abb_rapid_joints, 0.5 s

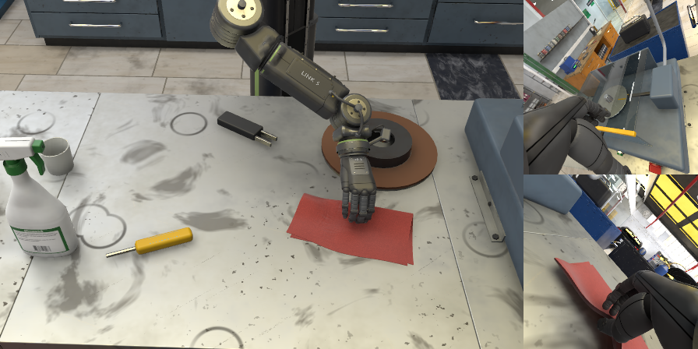R joints 40 57 -72 81 3 -54 97, 560 -452 21, 20 -22 -96, 78 -56 29, 12, tips 13 27 104, 18 52 105, 3 52 105, -11 52 102, -23 53 92. L joints 123 11 -110 87 87 -69 77, 568 -30 399, 0 0 -100, -100 0 0, 81, tips 13 10 103, 18 -89 104, 3 -90 105, -11 -90 102, -24 -88 86. Torso joints 867. Camera 939 -1079 827, -52 49 -70, 68 73 0
T_ROB_R: MoveAbsJ [40.3,57.3,-71.7,81.4,3.0,-54.4,96.9], vmax, fine, tool0;
T_ROB_R: g_MoveTo 12.1;
T_ROB_R: Set_thumb [12.9,27.3,104.0];
T_ROB_R: Set_index [17.8,51.9,105.0];
T_ROB_R: Set_middle [3.3,52.3,105.2];
T_ROB_R: Set_ring [-10.7,51.8,102.2];
T_ROB_R: Set_little [-23.5,52.8,92.1];
T_ROB_L: MoveAbsJ [123.3,11.0,-110.2,86.6,87.4,-68.9,76.8], vmax, fine, tool0;
T_ROB_L: g_MoveTo 80.6;
T_ROB_L: Set_thumb [12.6,10.3,103.3];
T_ROB_L: Set_index [17.7,-89.0,104.3];
T_ROB_L: Set_middle [3.3,-89.5,105.2];
T_ROB_L: Set_ring [-10.5,-90.1,102.1];
T_ROB_L: Set_little [-23.7,-87.9,85.7];
Set_torso [867.3];

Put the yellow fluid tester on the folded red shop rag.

T_ROB_R: MoveAbsJ [41.6,59.4,-71.4,84.9,8.2,-56.0,93.2], vmax, fine, tool0;
T_ROB_R: g_MoveTo 31.1;
T_ROB_R: Set_thumb [13.1,16.1,104.5];
T_ROB_R: Set_index [17.6,62.2,105.1];
T_ROB_R: Set_middle [3.4,62.6,105.2];
T_ROB_R: Set_ring [-10.8,63.0,102.2];
T_ROB_R: Set_little [-23.4,64.5,92.0];
T_ROB_L: MoveAbsJ [123.3,11.0,-110.2,86.7,87.3,-68.9,76.8], vmax, fine, tool0;
